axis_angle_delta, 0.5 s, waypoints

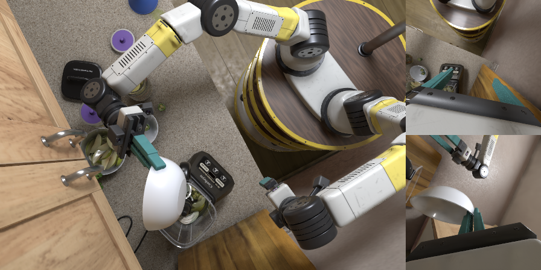R 667 -90 570, -9 85 51, -69 -43 58, 6. L 495 155 409, 0 0 -100, 0 100 0, 110. Camera 576 -64 1331, -3 -3 -100, -80 60 1

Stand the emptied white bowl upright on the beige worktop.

right position: -1.6 -6.9 -4.6; rotation: -0.60 -0.71 -0.38 19.8; gripper: 0.0
left position: 0.0 0.0 0.0; rotation: 0.08 -1.00 -0.04 0.1
